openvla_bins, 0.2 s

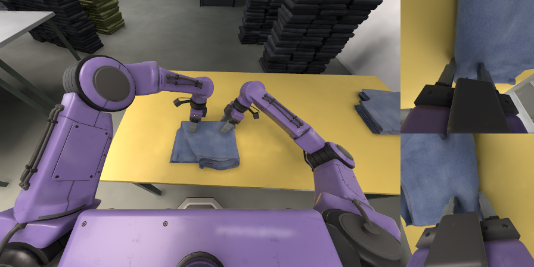R 113 -36 660, -43 61 67, 1 -74 67, 52. L -38 -39 664, -21 66 72, -1 74 -67, 52. Base. Head 0 58. Camera 1343, 0 -53 -85

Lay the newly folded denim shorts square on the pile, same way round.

128 130 127 123 128 128 125 128 130 127 124 128 128 131 128 128 128 128 128
